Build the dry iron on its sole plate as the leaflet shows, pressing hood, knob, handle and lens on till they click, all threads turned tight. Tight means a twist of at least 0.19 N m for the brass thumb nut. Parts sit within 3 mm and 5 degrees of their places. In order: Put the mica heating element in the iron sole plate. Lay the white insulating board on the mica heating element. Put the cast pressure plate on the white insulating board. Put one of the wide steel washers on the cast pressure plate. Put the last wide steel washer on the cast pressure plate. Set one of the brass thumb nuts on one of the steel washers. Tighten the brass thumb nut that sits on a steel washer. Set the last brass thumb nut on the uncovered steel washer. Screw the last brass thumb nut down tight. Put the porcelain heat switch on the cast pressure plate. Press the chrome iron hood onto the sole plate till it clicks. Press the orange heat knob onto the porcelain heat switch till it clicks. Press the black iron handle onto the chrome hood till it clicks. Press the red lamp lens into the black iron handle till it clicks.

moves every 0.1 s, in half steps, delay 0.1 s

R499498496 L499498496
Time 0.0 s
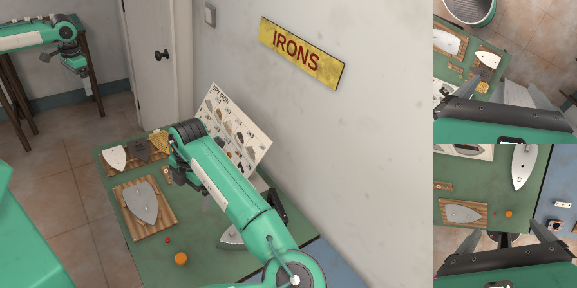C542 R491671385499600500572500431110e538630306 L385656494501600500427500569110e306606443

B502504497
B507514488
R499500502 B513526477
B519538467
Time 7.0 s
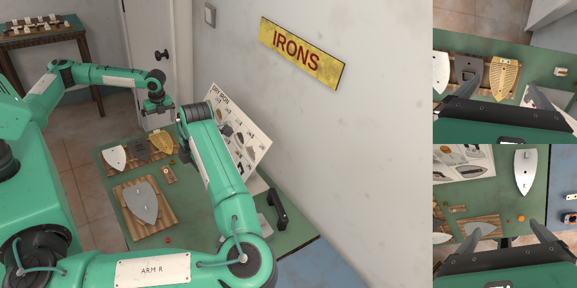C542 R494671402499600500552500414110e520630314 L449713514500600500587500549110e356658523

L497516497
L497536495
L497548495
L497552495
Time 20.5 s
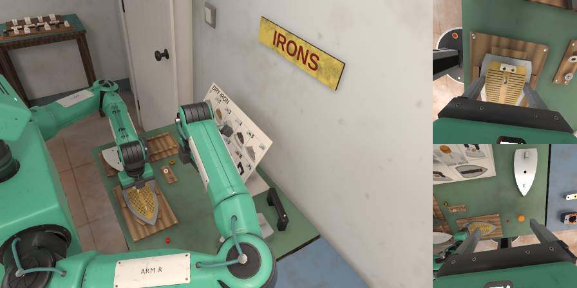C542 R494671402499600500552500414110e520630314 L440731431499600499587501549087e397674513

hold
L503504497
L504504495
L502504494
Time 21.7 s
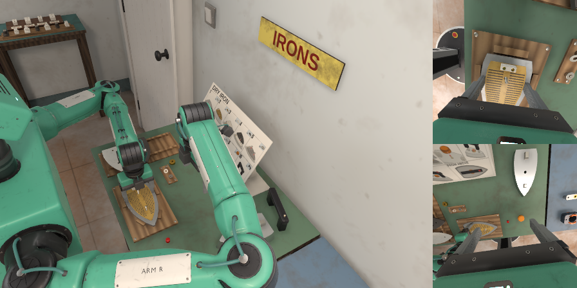C542 R494671402499600500552500414110e520630314 L439730430500600500587500549087e398674513

L491504495
L490504497
L490504499
L487504500
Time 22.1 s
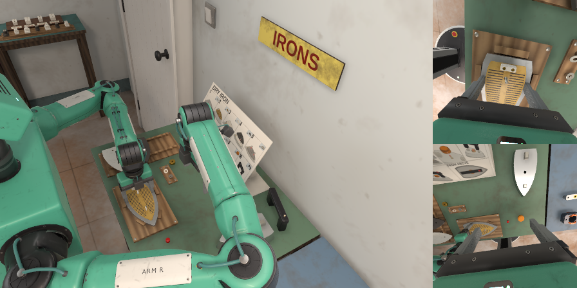C542 R494671402499600500552500414110e520630314 L439730430501600500587500550087e397674513

L487504502
L488506505
L492504504502500501500
L495504503502496501500
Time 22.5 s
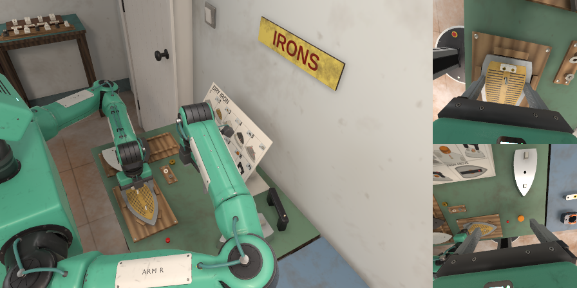C542 R494671402499600500552500414110e520630314 L439730431501600499587500549087e396674514

L500504500502496501500
L503504499502496501500
L503504499
L500504500501500498500
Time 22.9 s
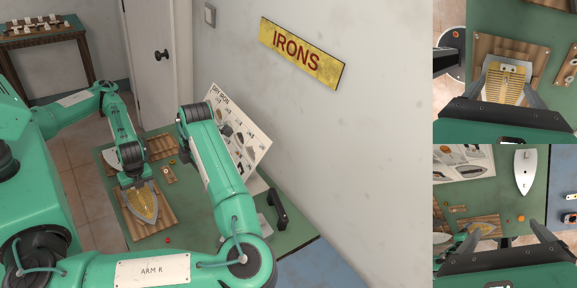C542 R494670402499600500552500414110e520630314 L439731431499600500586501551087e396674513

L497504501501502498500
L497504501503504499500
hold
L498504499503500499500
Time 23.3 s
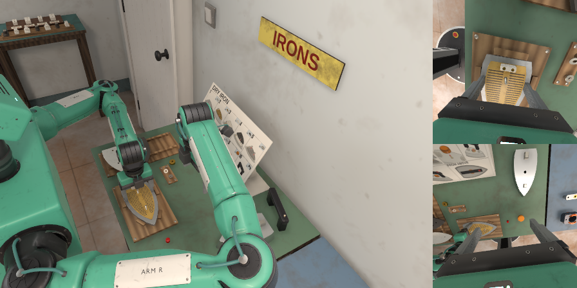C542 R494671402499600500552500414110e520630314 L439731431500600500587501550087e396674513

hold
L498504499501498498500
L500504500
hold
L499504502
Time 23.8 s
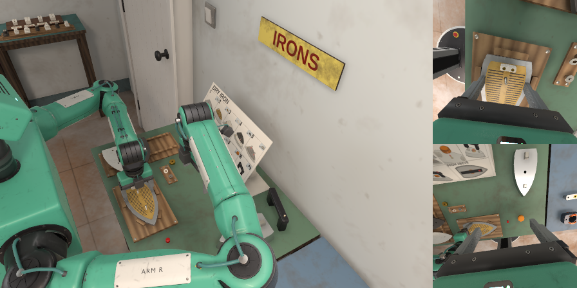C542 R494671402499600500552500414110e520630314 L439731431499600499586501551087e396674513

L501504504
L503504505
L505504504
L504504506
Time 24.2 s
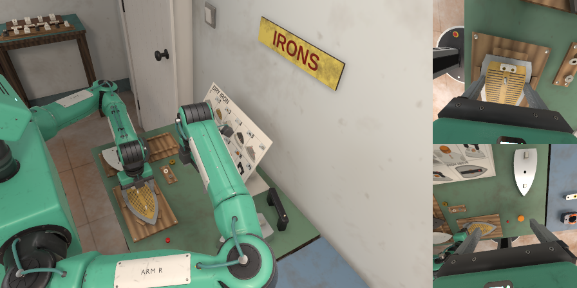C542 R494670402499600500552500414110e520630314 L439731431500600499586501550087e396674514

hold
L505504504
L505504504
L508504502
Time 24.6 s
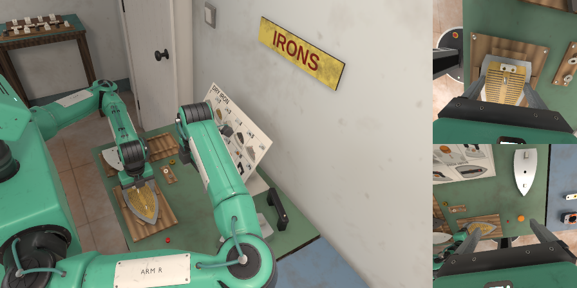C542 R494670402499600500552500414110e520630314 L439731432500600499587501550087e396674514

hold
L510504501
L508504501501500498500
L504504499501504498500
L501502498501506498500
L496504499
